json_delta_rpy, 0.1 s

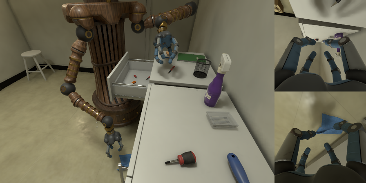R 577 -320 196, 21 1 -98, 82 54 18, 50, tips 0 -35 179, 72 0 179, 0 35 179, -72 0 179. L 678 39 927, 73 -43 -54, 3 80 -60, 50, tips 0 35 179, 35 0 179, 0 -35 179, -35 0 179. Camera 1188 -504 1223, -67 45 -59, 56 83 -1

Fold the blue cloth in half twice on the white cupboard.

{"right": {"position": {"x": -1.7, "y": 7.5, "z": -19.8}, "rotation": {"roll": 0.7, "pitch": 1.3, "yaw": -1.3}}}
